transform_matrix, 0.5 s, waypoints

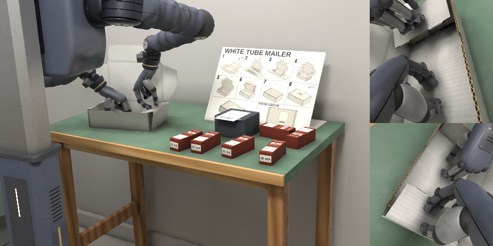R 508 -25 886, 4 -42 -91, -8 91 -42, 18, tips 15 30 125, 24 62 125, 6 63 125, -10 40 66, -21 39 60. L 498 124 816, 1 -2 -100, -43 90 -2, 22, tips 15 -31 122, 23 -69 125, 6 -67 124, -10 -42 59, -22 -41 54. Base. Camera -1080 -984 1355, 85 44 -28, 45 -89 -4
right matrix: -0.996 -0.078 0.036 0.508 -0.085 0.905 -0.416 -0.025 0.000 -0.417 -0.909 0.886; gripper: 0.018; thumb: 0.015 0.030 0.125; index: 0.024 0.062 0.125; middle: 0.006 0.063 0.125; ring: -0.010 0.040 0.066; little: -0.021 0.039 0.060
left matrix: -0.902 -0.432 0.013 0.498 -0.432 0.902 -0.016 0.124 -0.005 -0.020 -1.000 0.816; gripper: 0.022; thumb: 0.015 -0.031 0.122; index: 0.023 -0.069 0.125; middle: 0.006 -0.067 0.124; ring: -0.010 -0.042 0.059; little: -0.022 -0.041 0.054
base: 0.000 0.000 0.000

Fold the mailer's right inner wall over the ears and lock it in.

right matrix: -0.996 -0.077 0.035 0.512 -0.085 0.906 -0.415 -0.026 0.000 -0.417 -0.909 0.883; gripper: 0.019; thumb: 0.015 0.030 0.124; index: 0.024 0.065 0.126; ring: -0.010 0.040 0.065; little: -0.020 0.039 0.059
left matrix: -0.901 -0.433 0.010 0.501 -0.433 0.901 -0.017 0.125 -0.001 -0.019 -1.000 0.814; gripper: 0.026; thumb: 0.015 -0.025 0.124; index: 0.024 -0.069 0.125; middle: 0.006 -0.068 0.125; ring: -0.010 -0.040 0.063; little: -0.021 -0.039 0.057
